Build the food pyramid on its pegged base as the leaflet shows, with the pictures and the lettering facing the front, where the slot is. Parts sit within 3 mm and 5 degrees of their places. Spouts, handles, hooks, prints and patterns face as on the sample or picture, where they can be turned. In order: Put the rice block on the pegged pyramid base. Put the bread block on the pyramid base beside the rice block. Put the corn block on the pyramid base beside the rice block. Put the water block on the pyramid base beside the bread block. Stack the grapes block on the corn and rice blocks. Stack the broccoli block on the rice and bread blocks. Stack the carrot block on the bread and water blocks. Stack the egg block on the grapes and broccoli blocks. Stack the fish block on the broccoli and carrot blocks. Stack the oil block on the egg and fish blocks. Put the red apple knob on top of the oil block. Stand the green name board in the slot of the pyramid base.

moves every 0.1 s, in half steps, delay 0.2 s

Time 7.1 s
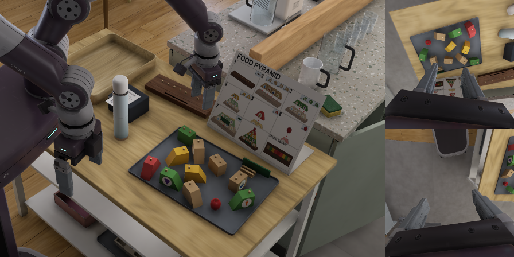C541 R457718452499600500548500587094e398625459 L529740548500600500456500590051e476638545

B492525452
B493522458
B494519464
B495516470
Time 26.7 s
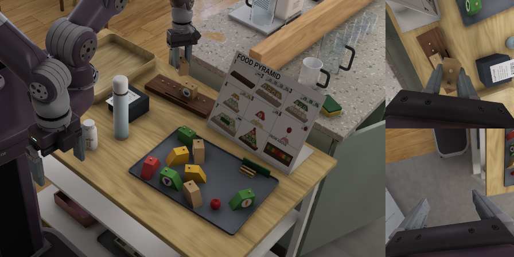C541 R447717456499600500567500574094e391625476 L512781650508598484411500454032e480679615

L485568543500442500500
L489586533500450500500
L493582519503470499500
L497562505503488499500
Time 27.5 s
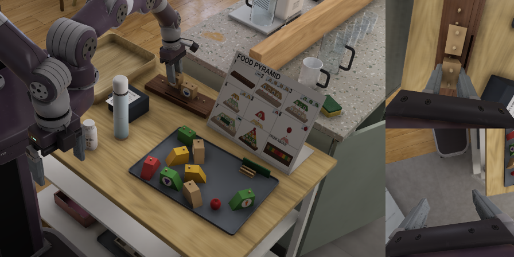C541 R447717456499600500567500574094e391625476 L509804662514598490444500417032e476702621

hold
hold
L500496496
hold
hold
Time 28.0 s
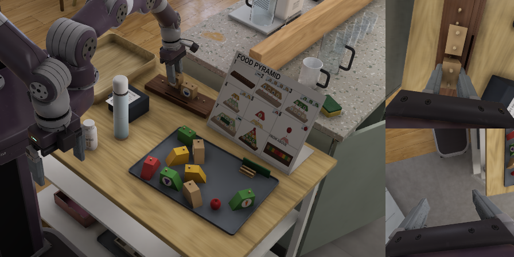C541 R447717456499600500567501574094e391625476 L509804662514598490444500417032e476702621

L499498497
hold
hold
L507504493
L514510490
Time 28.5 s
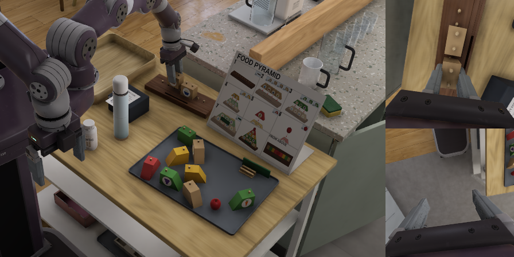C541 R447717456499600500567501574094e391625476 L509804661514598490444500417032e476702621

L511510493
L505506496
L499508497
L498508499
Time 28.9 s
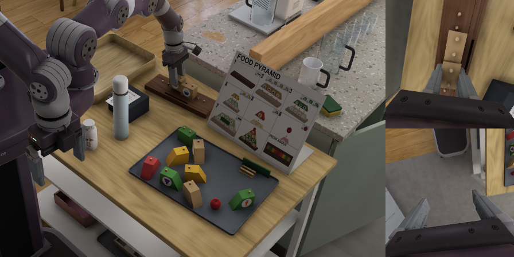C541 R447718456499600500567501574094e391625476 L511807660514598490444500417032e478705620

L498510499
L499510497
hold
hold
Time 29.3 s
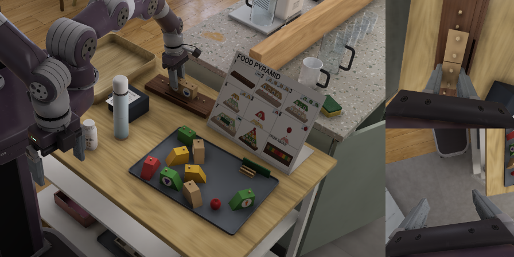C541 R447717456499600500567500574094e391625476 L511809660515598490444500417032e478707620

L499502497498502499500
hold
L499502497500500500500
hold
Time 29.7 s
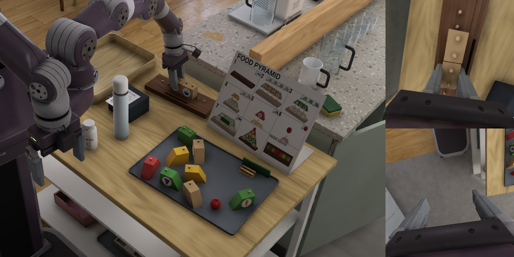C541 R447718456499600500567500574094e391625476 L511809660515598490443500418032e478707620

hold
L498498499500500500500
hold
hold
L499498497
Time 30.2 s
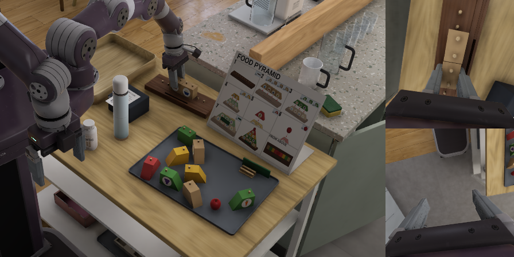C541 R447718456499600500567501574094e391625476 L511809660514598490443500418032e478707620

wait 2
L498496499
hold
L498498499500500500513
hold
L499498497
hold
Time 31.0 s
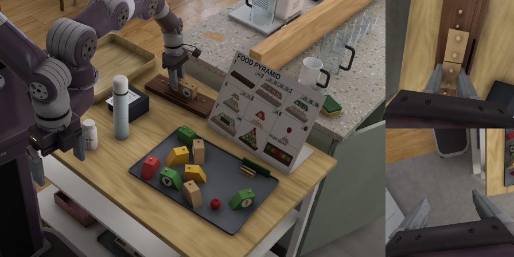C541 R447717456499600500567501574094e391625476 L511809660514598490443500418045e477707620

hold
hold
L499476497
L503452492498502499500
L518432476497510498500
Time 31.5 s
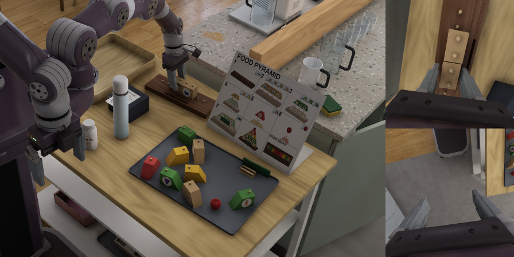C541 R447717456499600500567501574094e391625476 L511809660514598490443500418045e478707620

L530424455498520496500
L541436427498530496500
L546458404495536497500
L542478390493538496500
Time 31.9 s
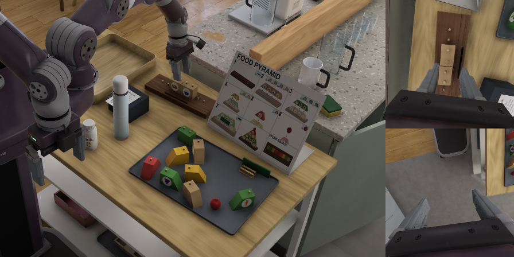C541 R447717456499600500567501574094e391625476 L517793651515598487433501426045e481689617

L534488385492538495500
L524494381492538495500
L518498380493536496500
L515502377492536497500
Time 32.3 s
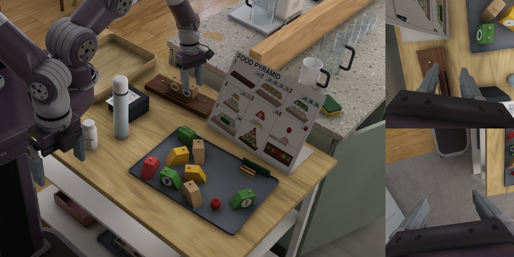C541 R447718456499600500567501574094e391625476 L525791627514597478415500448045e489681607

L512506378492538497500
L511510380492538497500
L508516380491536499500
L506524388491530499500
